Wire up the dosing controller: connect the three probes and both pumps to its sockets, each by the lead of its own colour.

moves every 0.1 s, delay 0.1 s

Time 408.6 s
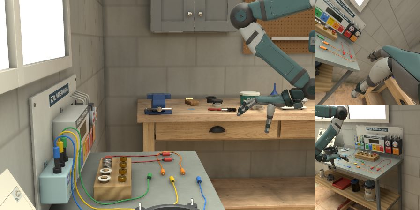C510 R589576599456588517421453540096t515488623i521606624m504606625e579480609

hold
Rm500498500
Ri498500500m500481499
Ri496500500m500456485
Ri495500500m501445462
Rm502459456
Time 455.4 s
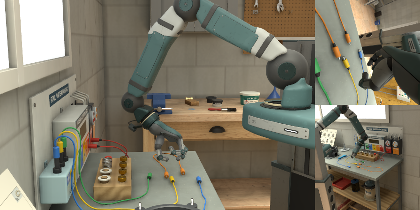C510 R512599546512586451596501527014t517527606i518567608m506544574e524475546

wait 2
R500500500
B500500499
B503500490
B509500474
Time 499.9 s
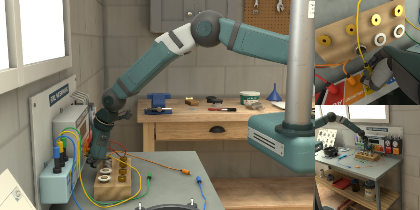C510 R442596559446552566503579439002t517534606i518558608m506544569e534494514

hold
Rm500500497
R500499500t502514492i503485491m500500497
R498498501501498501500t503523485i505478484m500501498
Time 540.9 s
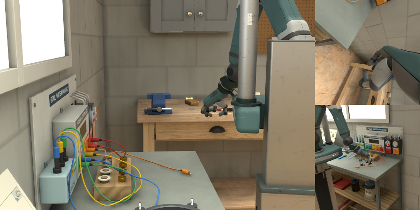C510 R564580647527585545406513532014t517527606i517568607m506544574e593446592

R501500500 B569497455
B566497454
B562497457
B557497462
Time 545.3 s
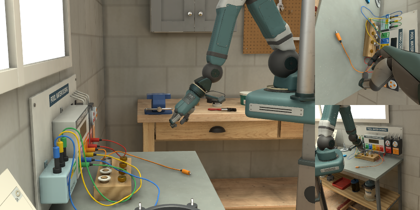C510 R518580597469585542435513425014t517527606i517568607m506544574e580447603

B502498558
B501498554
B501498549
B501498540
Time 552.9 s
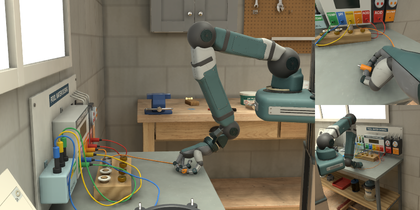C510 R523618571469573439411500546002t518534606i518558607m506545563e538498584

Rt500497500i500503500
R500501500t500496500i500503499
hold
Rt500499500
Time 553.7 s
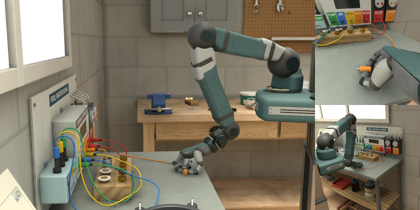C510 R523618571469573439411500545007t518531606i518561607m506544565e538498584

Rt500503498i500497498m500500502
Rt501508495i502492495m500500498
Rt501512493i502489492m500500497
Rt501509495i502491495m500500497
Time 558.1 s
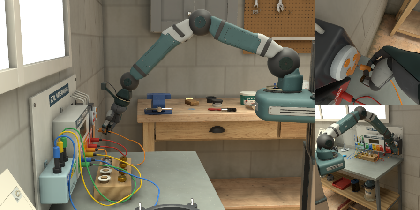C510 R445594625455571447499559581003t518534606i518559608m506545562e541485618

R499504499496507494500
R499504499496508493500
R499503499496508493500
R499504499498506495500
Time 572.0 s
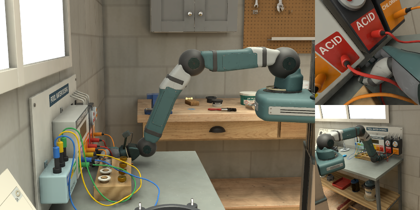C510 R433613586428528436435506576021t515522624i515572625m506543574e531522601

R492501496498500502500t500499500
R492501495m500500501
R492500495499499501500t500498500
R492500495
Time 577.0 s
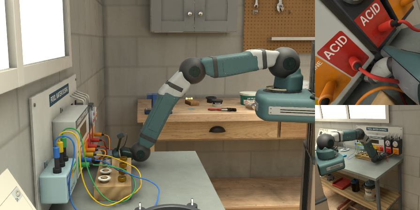C510 R426610581427514433435512575005t515532624i516560625m506544573e532529598

Rt500502500i500498500m500500501
Rt500505499i501495498m500500498
Rt500508498i501492497
Rt500506499i501495499
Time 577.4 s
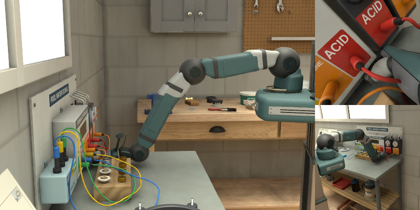C510 R425610581427513433434513574000t516535623i516556624m506544572e532530598

Rt500501500i500500501m500500497
R501500501t499499500i499502501m500500497
R502500502
R504500504t499499501
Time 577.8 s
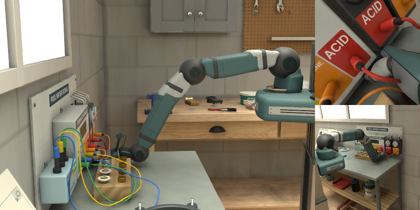C510 R425610581427513433434513574000t516537623i517554624m506544568e532529598

R506500506m500500501
R507500507501501500500t499498501i499504501m500500502
R507501508
R506500507t500498500m500500502
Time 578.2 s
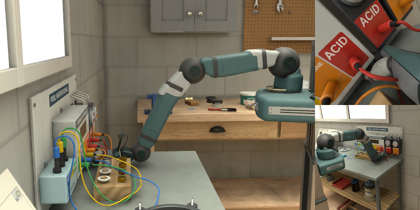C510 R427610582426513434435512575000t515536624i516556624m506544568e532528599

R505501505500501499500t500497500i500504500m500500505
R503500504m500499504
R502500503m500500503
hold
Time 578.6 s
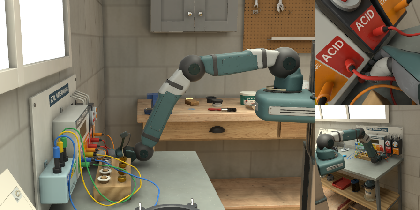C510 R429610584426513434436513575004t515533624i516560625m506543573e531526600

hold
R500499500
hold
Rt500492500i499507500
Rt500481500i499519500
hold
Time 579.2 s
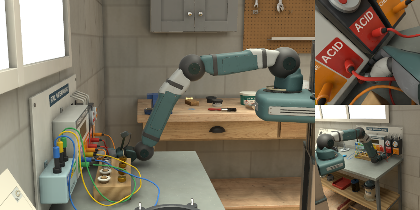C510 R429610584426514435436512576008t515531624i516563625m506544574e531526600

hold
Ri500504500
hold
hold
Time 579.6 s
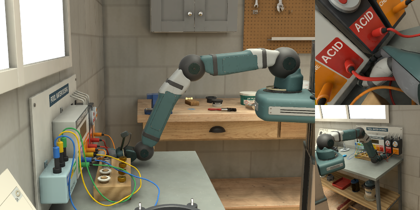C510 R429610584426513435436512576033t515514624i515580625m506544574e531526600

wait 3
R504500504501500499500t500511500i500488500
R509500507503501498500t500505500i500496500
R515500510505500496500t500504500i500497500
R518500511507500494500t500503500i500496500
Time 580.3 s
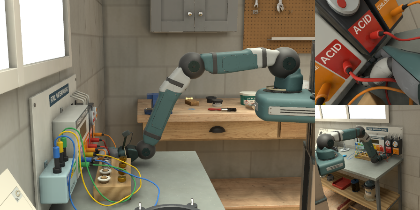C510 R432610586426517435436512576025t515520624i515574625m506544574e531524600

R520497509508499491500i500496500
R522495507509499488500t500503500i500496500
R524490506508498487500t500499500i500499500
R525485507506499487500t500504499i500495499m500500499
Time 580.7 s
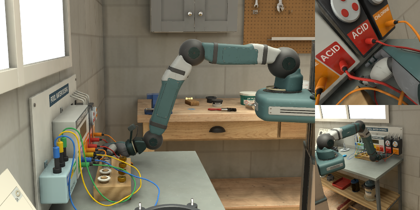C510 R441610590430535438437511577020t515522624i515571625m506544574e532512602

R524479506504499488500t500503500i500498500m500500501
R522475506502500490500t500503500i500497500m500500499
R520473506502500494500i500500501m500500501
R519473506502500498500t500503500i500497500
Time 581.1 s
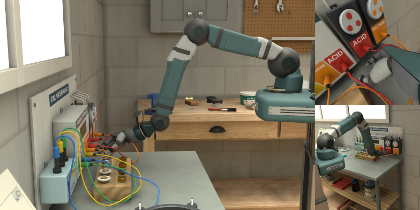C510 R451601593437548439439517577016t515525624i515568625m506543573e536494604

R520473507502500501500t500508498i501492498m500500498
R520474508502500502500t500509498i501490497m500500497
R521476509501501502500t500497501i500503501m500500501
R521477509500502503500i499507502m500500502
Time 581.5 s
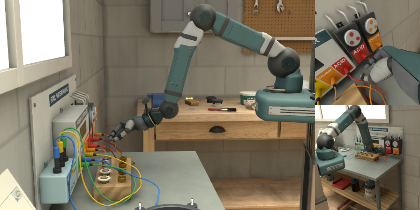C510 R459590597436549441439514578005t515532623i516560623m506543572e541482605

R519480508
R516484507500501502500
R512488505500501502500
R506494503
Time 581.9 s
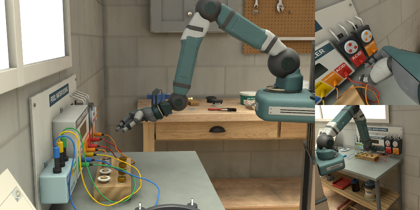C510 R467582600433547443441512580016t515525625i515568626m506543574e547473607

hold
hold
R501499500
R503498501500500501500
R503498501
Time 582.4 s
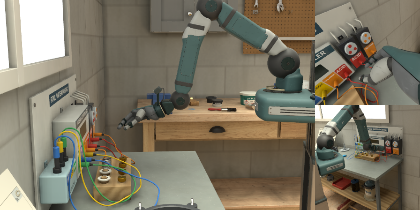C510 R468581601432547443441512580016t515525625i515568626m506543574e548472608

hold
hold
hold
B498500497
B493500488
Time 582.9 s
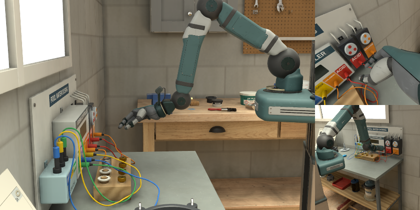C510 R468581601432546443441511580016t515525625i515568626m506543574e548472608

B484500474
R501499501 B475501460
B468501448
R501499501500500500500 B462502438
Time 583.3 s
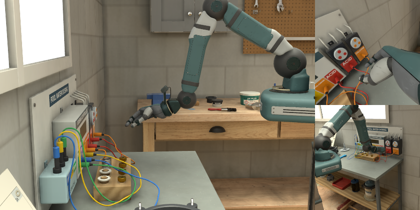C510 R476581613427546449448511585016t515525625i515568626m506543574e554472611

B457503430
R501499501 B454503424
B452503423
B451503423
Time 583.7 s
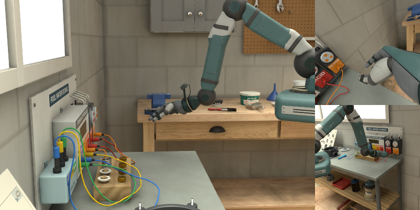C510 R499581638418546465467511594016t515525625i515568626m506543574e574472621

B452503424
B456503428
B460503435
B466502445
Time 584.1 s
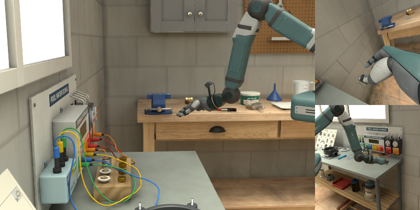C510 R528580659413546484488511599016t515525625i515568626m506543574e598471626

B473502458
R499501500 B480501470
B489501483
R498500499 B499501495
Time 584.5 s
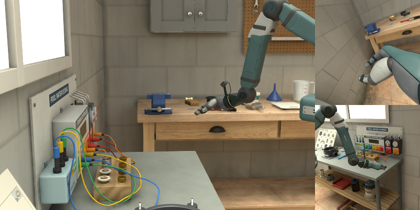C510 R545581667412546494499511599016t515525625i515568626m506543574e613472626

R498501500 B509501499
R499501501 B521501500
B533501498
B544500496
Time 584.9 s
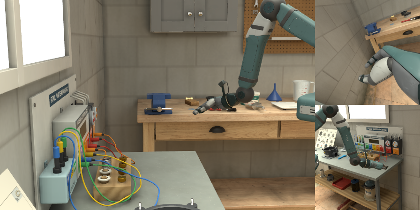C510 R543580669411546494499511599016t515525625i515568626m506543574e611472629

B553500496
B559500497
B564500499
B567500498
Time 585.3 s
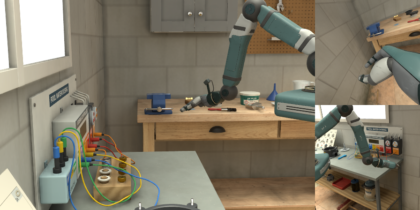C510 R528581689412546494499511599016t515525625i515568626m506543574e598472645

B569500499
B568500499
B564500499
B558500499
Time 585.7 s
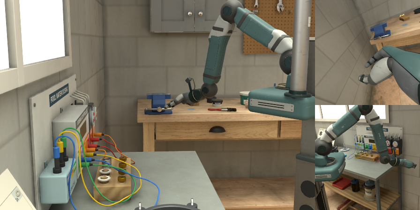C510 R509581711412546494499511599016t515525625i515568626m506543574e580472667

B551500499
B542500499
B532500499
B520500500
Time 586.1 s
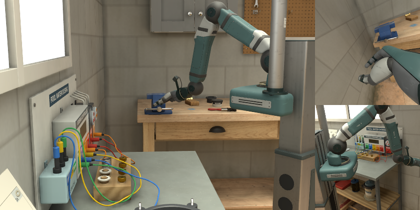C510 R496581727412546494499512599016t515525625i515568626m506543574e566472684

hold
hold
hold
hold
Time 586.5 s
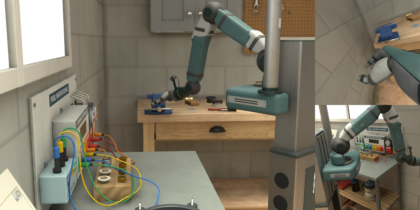C510 R495581730411546495500511599016t515525625i515568626m506543574e563472688

hold
hold
hold
hold
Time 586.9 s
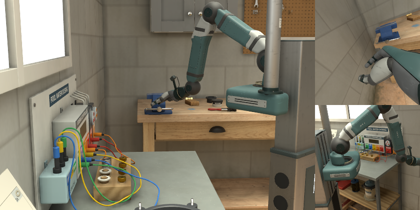C510 R495581730412546494500511599016t515525625i515568626m506543574e563472688

hold
R495499488500497500500
R489499475500495499500
R483498462499492499500
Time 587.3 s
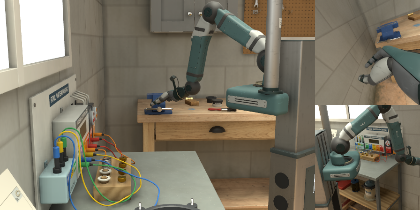C510 R493580726412546492497511599016t515525625i515568626m506543574e562471687

R479498454499490499500
R478498450499489498500
R479498449499489498500
R480498448499489499500
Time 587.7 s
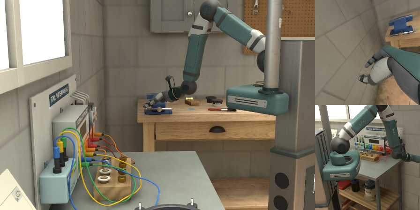C510 R485580707415548479484513598016t515525625i515568626m506543574e559469679

R481499448499489499500
R481499448499489498500
R482499447499489498500
R483499447499489499500
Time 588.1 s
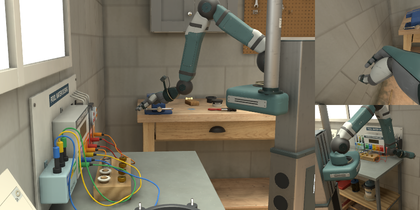C510 R478579686420550466469514594016t515525625i515568626m506543574e555468669

R484500446499489499500
R485500446499489498500
R486500445499489498500
R486499446499489498500
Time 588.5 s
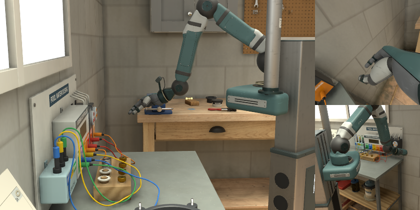C510 R472579664428551453455516588016t515525625i515568626m506543574e553467659

R487500446499490498500
R487500445499490499500
R487500445499490499500
R486500446499490498500
